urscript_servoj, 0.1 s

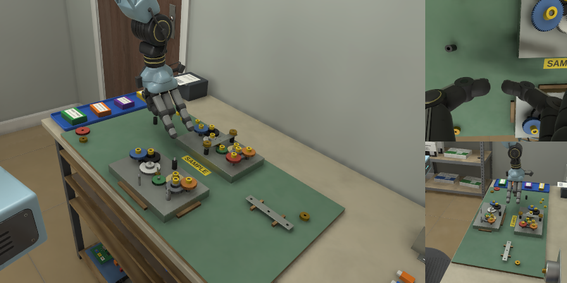R joints -35 48 -23 104 30 28 99, 715 188 103, 10 -3 -99, -27 -96 0, 16, tips 0 -21 158, 30 122 160, 0 18 161, -30 122 159. Torso joints 555. Camera 47 -420 596, 72 44 -54, 57 -82 10
servoj([-0.6114, 0.8422, -0.4092, 1.8170, 0.5266, 0.4938, 1.7223])
rq_move(229)
set_thumb([0.000, -0.021, 0.158])
set_index([0.030, 0.122, 0.160])
set_middle([0.000, 0.018, 0.161])
set_ring([-0.030, 0.122, 0.159])
set_torso([0.555])

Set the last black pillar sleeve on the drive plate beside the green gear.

servoj([-0.6467, 0.9115, -0.4258, 1.6894, 0.5267, 0.5540, 1.7853])
rq_move(228)
set_index([0.030, 0.126, 0.156])
set_middle([0.000, 0.018, 0.160])
set_ring([-0.030, 0.126, 0.156])
